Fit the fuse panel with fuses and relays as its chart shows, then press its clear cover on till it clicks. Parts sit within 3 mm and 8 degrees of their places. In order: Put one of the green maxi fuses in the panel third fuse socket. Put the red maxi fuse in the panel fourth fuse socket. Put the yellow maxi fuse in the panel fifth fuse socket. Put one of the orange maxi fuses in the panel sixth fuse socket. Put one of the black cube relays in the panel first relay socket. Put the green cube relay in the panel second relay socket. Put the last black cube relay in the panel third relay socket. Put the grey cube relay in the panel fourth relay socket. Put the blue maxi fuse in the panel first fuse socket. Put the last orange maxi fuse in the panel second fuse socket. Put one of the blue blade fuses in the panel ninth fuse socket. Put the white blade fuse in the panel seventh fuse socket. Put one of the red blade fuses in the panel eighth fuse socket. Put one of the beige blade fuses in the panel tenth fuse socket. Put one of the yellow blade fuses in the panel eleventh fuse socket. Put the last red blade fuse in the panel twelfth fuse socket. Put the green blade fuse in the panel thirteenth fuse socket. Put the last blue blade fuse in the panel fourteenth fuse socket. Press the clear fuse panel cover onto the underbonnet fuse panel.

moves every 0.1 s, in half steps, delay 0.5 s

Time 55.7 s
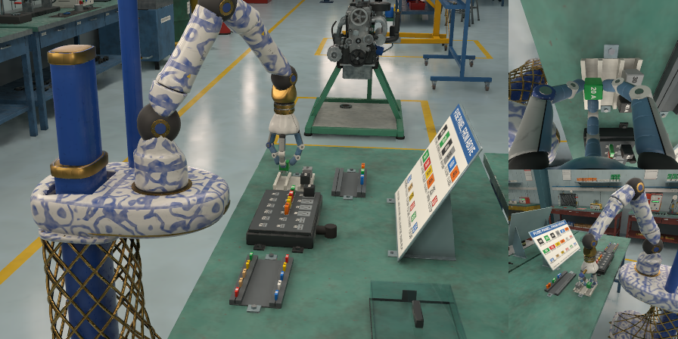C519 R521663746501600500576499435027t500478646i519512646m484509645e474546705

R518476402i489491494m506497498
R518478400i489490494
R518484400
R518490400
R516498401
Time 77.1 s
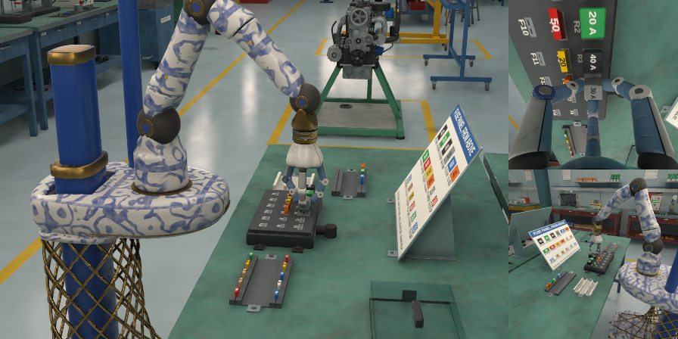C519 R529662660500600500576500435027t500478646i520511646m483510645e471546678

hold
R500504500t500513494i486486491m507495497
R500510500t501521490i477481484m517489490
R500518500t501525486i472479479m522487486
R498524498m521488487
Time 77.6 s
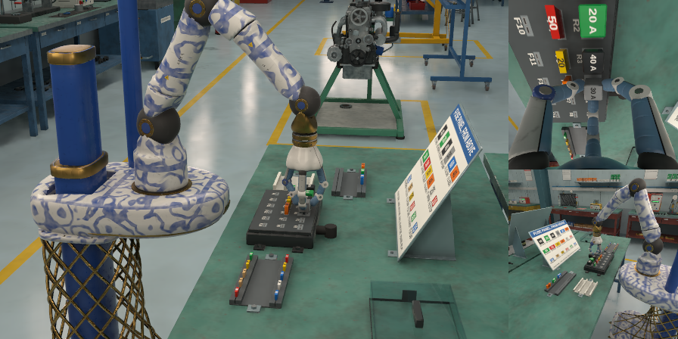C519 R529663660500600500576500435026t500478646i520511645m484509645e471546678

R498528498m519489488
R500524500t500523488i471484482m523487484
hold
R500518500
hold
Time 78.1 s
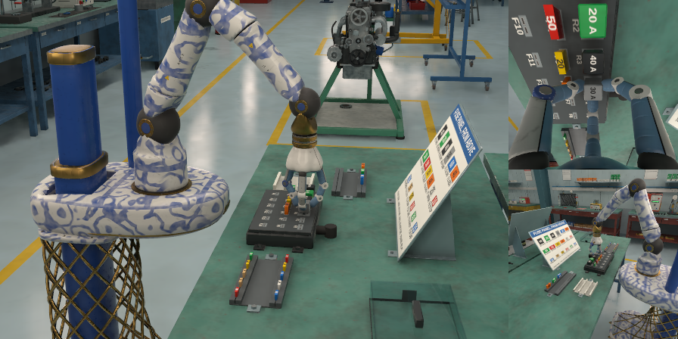C519 R529664660500600500576500435024t500479645i519511645m486508643e472546677

R500516500t500517492i478486487m518489488
R500508500t500506498i492495497m507496497
R500500500t500499500i500500501m500500501
R500498500t500499500i501500500m499500500
R500496500t500499500i501500500m499501500
R500486502t500499499i501500499m499501499
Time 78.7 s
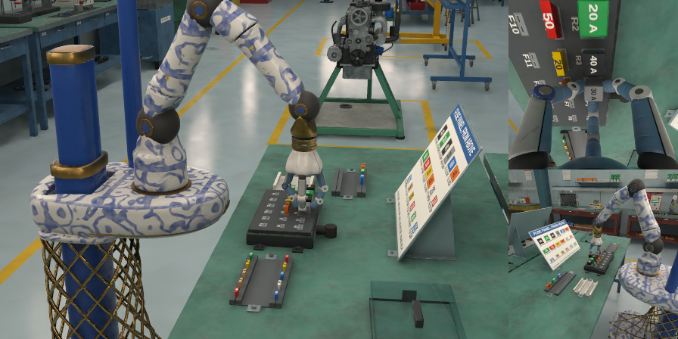C519 R529665659500600501576500436023t500479644i518512644m486508643e473547677

R502472502
R505456507
R511444517t500500501m498501500
R528448541t500498502i501501501m495503502
R545462565t500497502i502500502m497501503
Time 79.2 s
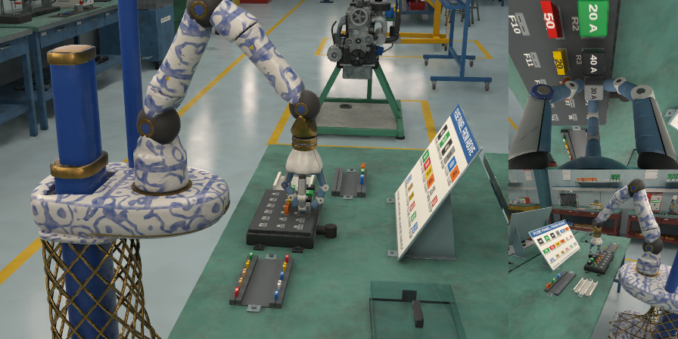C519 R529664659500600500576500435029t500477645i521513645m484510644e472546678

R554482580t500503502i497497502m499500503
R555494584t500503501i493495501m502499501
R557504586t500505500i496498500m504498500
R557508586t500506500i496498500m504497500
R555512586t500504498i496498498m504497498
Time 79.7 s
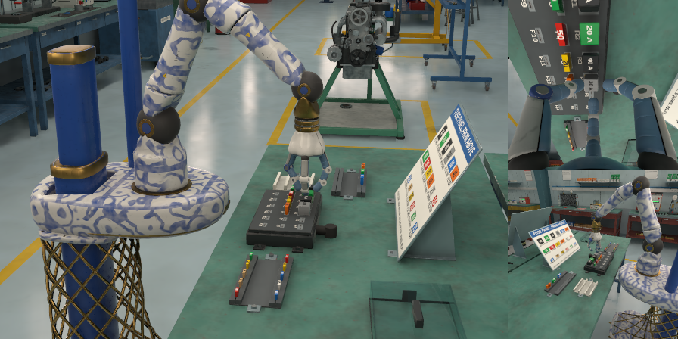C519 R533652666500600500576500435033t500475646i522513645m481512645e469544683

R555512584t500511495i485491493m513492493
R555514584t500503499i497498499m503498499
R555516584t500507498i492495496m508495496
R555518584t500495503i507504504m494503504
R555518582
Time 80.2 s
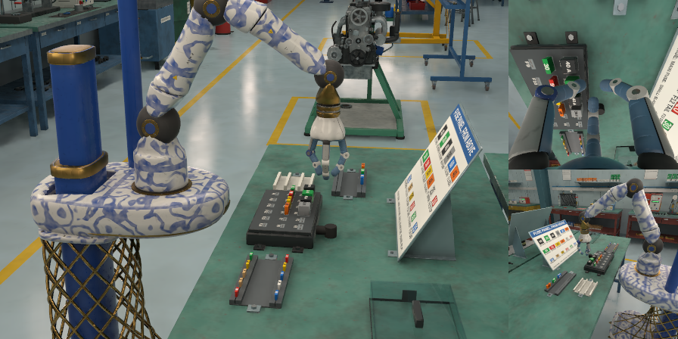C519 R548652688499600499576500435022t500481647i517510647m483510646e480548688

R555520582e551546528
R552522579
R544522567502500498500
R535520553
R522520531
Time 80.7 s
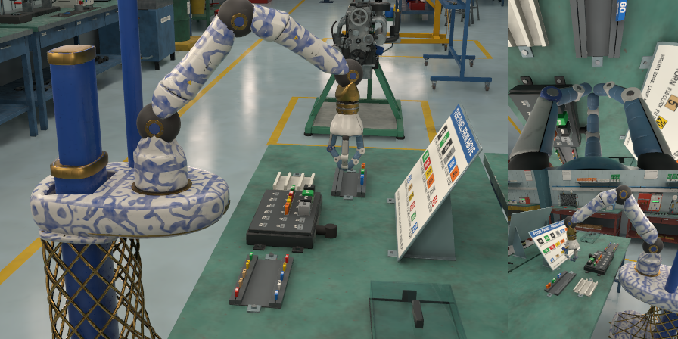C519 R563656711499600499576500435010t500486645i511506645m489506644e494558697

R511520515
R503514505
R502508502
R500504500
hold
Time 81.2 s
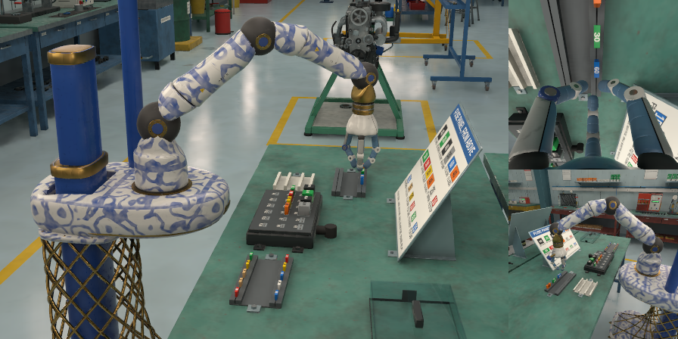C519 R575662729499600500576500435019t500482647i515509647m485508647e504570704

hold
hold
R500500500
hold
hold
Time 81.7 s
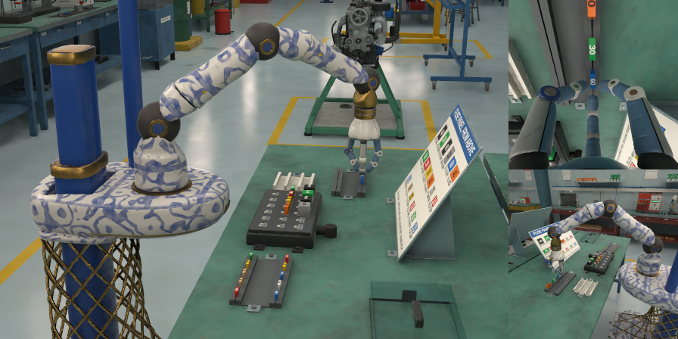C519 R575665730500600500576500435019t500482647i515509647m485508647e505571704

R498512500
R498524500
R500528500
R498526500
R498516500
R500508498t500502500i498499500m502499500
Rt500504499i495497498m505498498
R499500496t500502500i498499500m502500500
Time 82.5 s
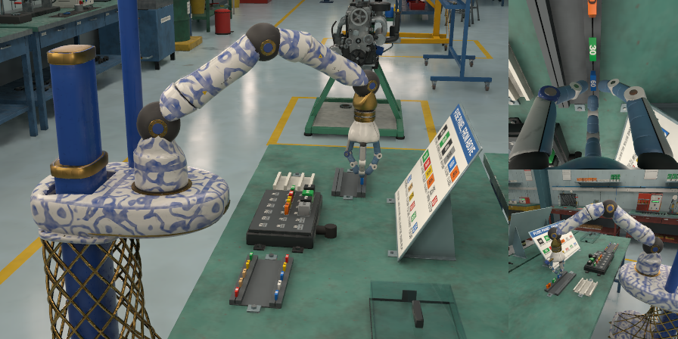C519 R575668730500600500576500435019t500482647i515509647m485508647e506572704

Rt500503499i495498498m504498498
Rt500501501i499500501m500500501
Rt500501500i499499500m501499500
Rt500505497i493496496m506496497
Rt500510495i487492492m512493493
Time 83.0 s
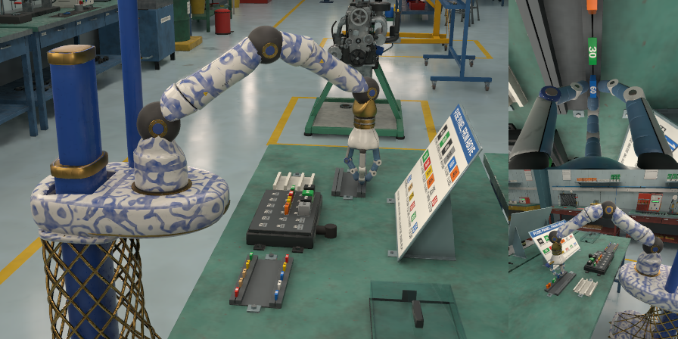C519 R575671730500600500576500435013t500485646i513507646m488507646e507573704

Rt500511494i486491491m514492491
R500498500i487492492m512493492
R500492500m511494493
R500482500t500507496i490494494m509495495
R495468493t500506497i493495495m506497496
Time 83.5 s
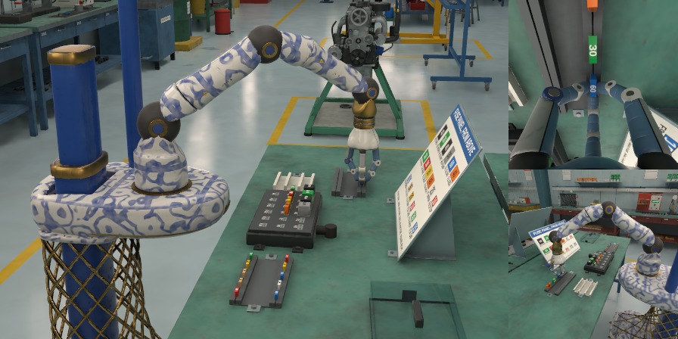C519 R575671729500600500576500435008t500487645i510506645m490506645e507573704

R490456481
R476452460
R463456436m507496497
R452462422i492494495m507496496
R447468414t500508496i490493494m509495495
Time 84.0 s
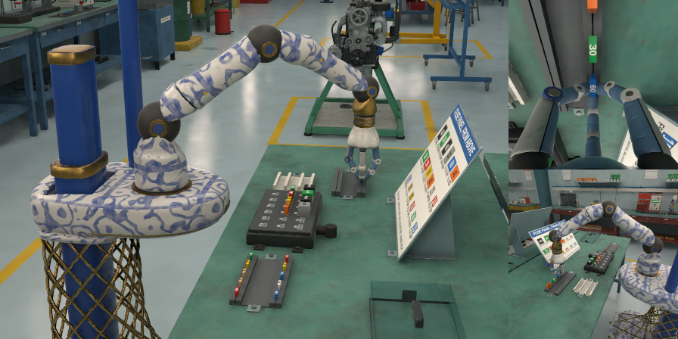C519 R575668729500600500576500435006t500488645i509506645m491505644e505571704

R446474410t500509496i489492493m511494494
R447476408t500510495i488492492m511493493
R447478408
R446482410
R446484410
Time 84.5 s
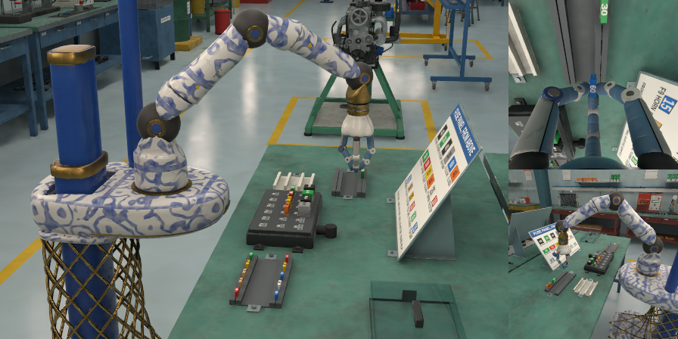C519 R566657715501600501576500435007t500488645i509506645m491505644e494558695

R445484408498500502500
R445486408
R447488408
R447492408
R445496406t500508496i491493494m508496495
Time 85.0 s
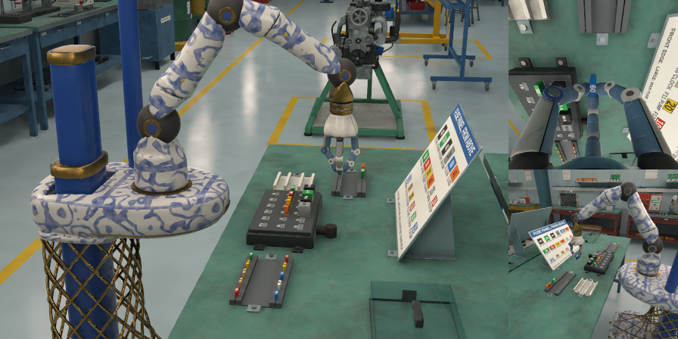C519 R552652690501600501576500435006t500488645i509506645m491505644e480549687

R447506408t500506497i492494496m507496497
R449518415i493494496m506497497
R461532436i492494495m507496496
R475542457t500507496i491493494m508495495
R488540479t500509495i489492493m509494494
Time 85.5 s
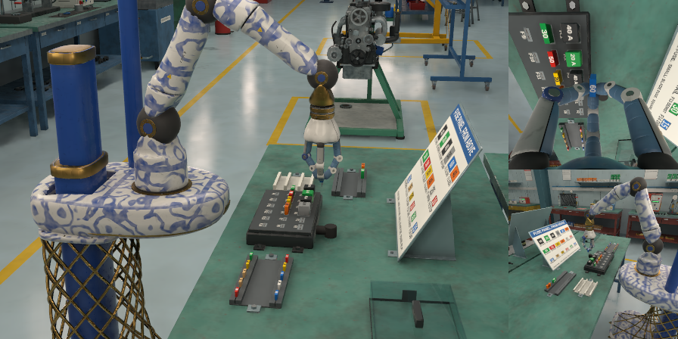C519 R537649666500600500576500435006t500488645i509506645m491505644e469544681

R495530493m510494494
R498518500t500510495i488492493
R500510500
hold
R500502500
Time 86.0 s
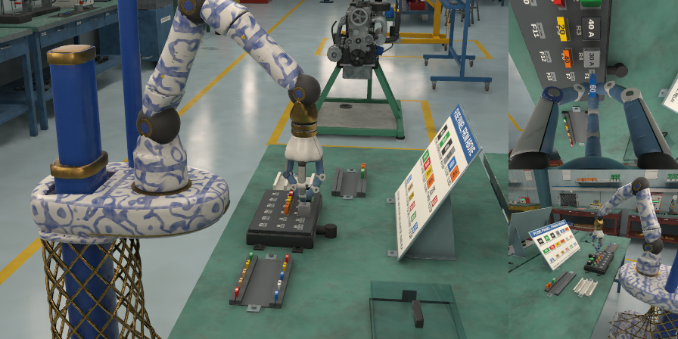C519 R527656649500600501576501435006t500488645i509506645m491505644e469545676

hold
hold
hold
R500506498500496500500
R501512494500494500500
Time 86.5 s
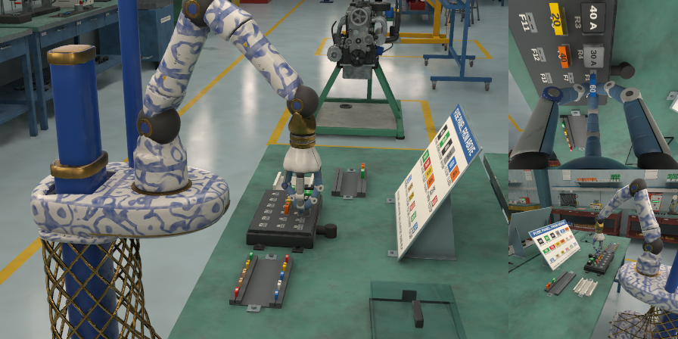C519 R527660648500600500576500435006t500488645i509505645m491505644e470546675

R501514494
R499512494
R498510498
R500508500i489491492
hold
R500504500
hold
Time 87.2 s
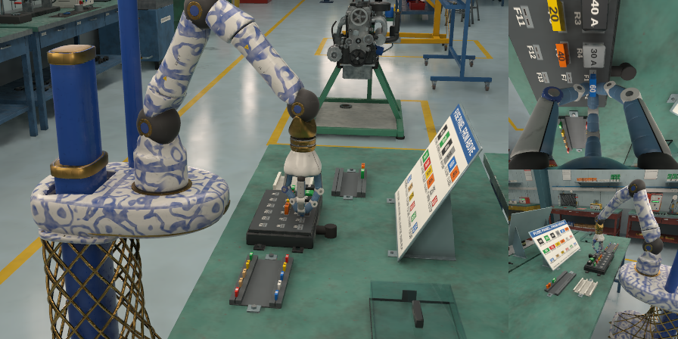C519 R527663647500600500578500438006t500488645i509505645m491505644e472547673

hold
R500510502t500516490i482487486m518490487
R500516502t500522486i475483479m524486480
R502520502m524486480e507506489
R500522502m524486481
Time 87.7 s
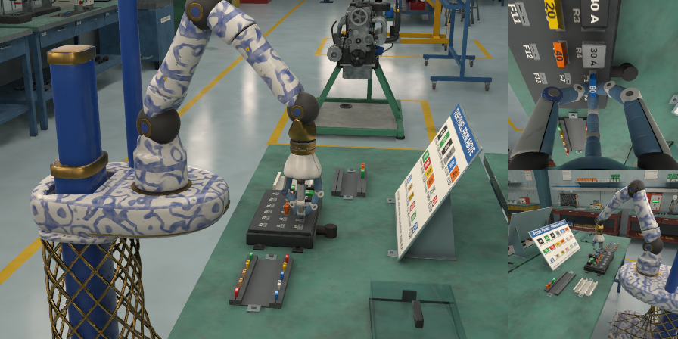C519 R527664647500600500578500437006t500488645i509505645m491505644e472547673

R500520502
Ri474484478m525486480
hold
hold
R500504502t500511494i486491491m513492491
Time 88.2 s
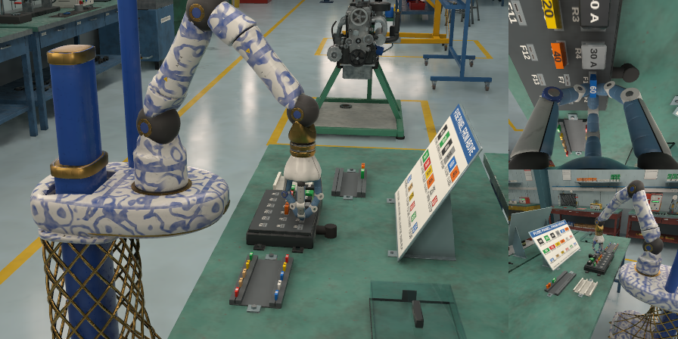C519 R527665647500600500578500437004t500489644i508506644m492505643e473548672

R500500502t500499500i500499500m501500500
R500498502i501500500m499500500
R500496502t500499500i501500500m499500500
R500484502t500499499i501500499m499500499
R501470504
R509458516
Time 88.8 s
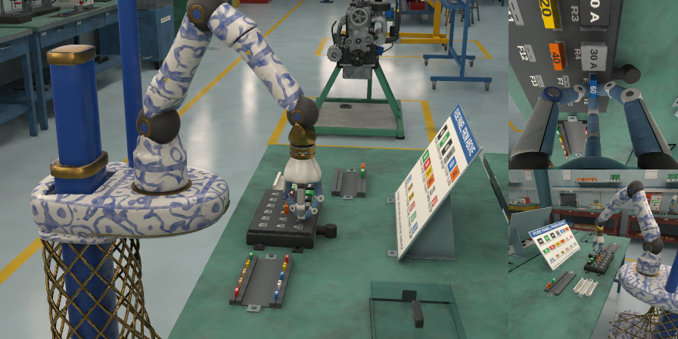C519 R527666647500600500578500437006t500488644i509506644m491505644e473548672

R517454535t500499501i502501501m499501501
R533462563t500497502i504502502m497502502
R544476588t500496503i504502503m495503503
R548488599t500498501i500499500m500500501
R549494601t500499501i502500501m498501501
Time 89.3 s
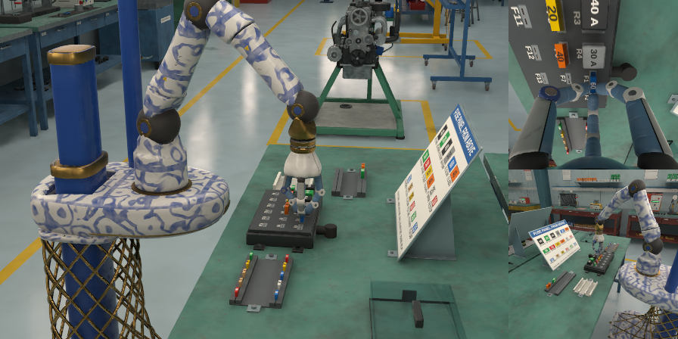C519 R527660649500600500578500437009t500487643i511507644m490506643e470546674

R549498601
R549502601m498501501
R547504601502502498500
R550504599
R550506599
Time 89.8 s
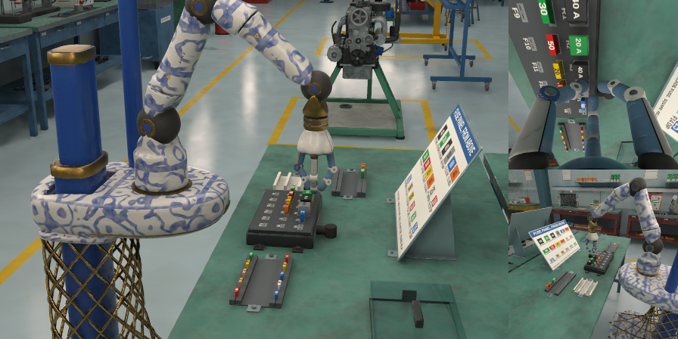C519 R538654671500600499578500437016t500483646i514508646m487508646e473546682

R549508601
R547508601
R548506599e546534531
R548508599500502500500
R548510599
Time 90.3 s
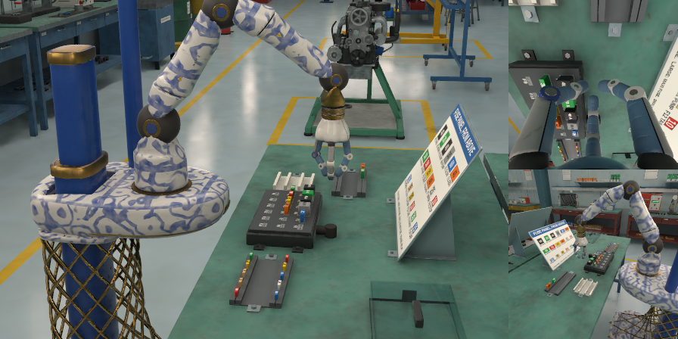C519 R552655697500600500577500437019t500483646i515508647m485509647e483550690

R550510599
R550510599502500498500
R548512597
R547514594
R539514582
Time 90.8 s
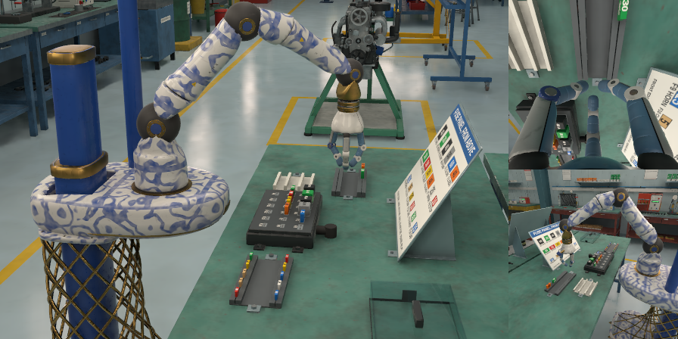C519 R565657724499600499577500436019t500483646i515508647m485509647e496560701

R531514564
R520516539
R512518519
R505514507
R502508500
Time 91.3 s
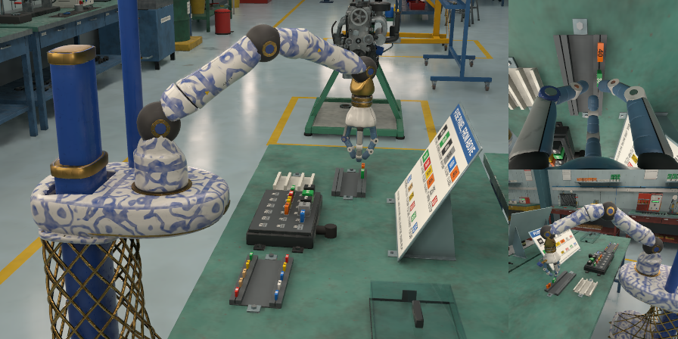C519 R577660750499600500577501436019t500483646i515508647m485509647e507577715

R500504498
hold
R500500500
R500500500500502500500
hold
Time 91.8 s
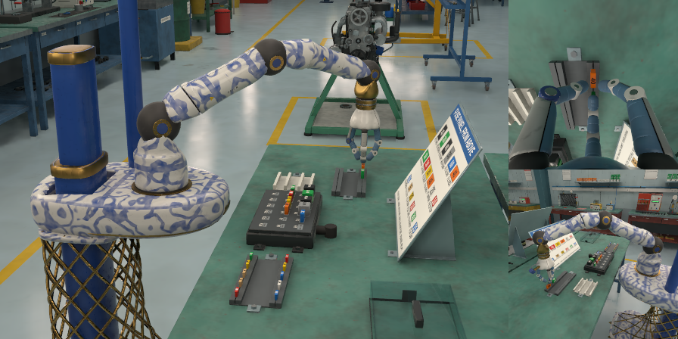C519 R580664756500600500577500436019t500483646i515508647m485509647e510584719

hold
hold
R500512500
R500524500
R498528500
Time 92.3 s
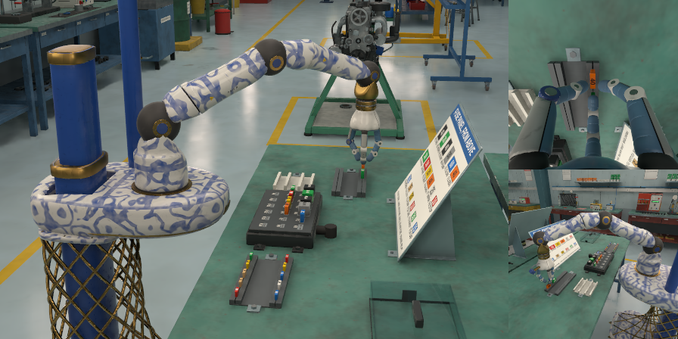C519 R580665755500600500576500435019t500483646i515508647m485509647e510584719

R498524500
R498516500
R500508500t500502500i498499500m502499500
R500502498t500503499i495498498m505497498
Rt500507497i490495495m510495495
R500500498t500510495i486492492m513492492
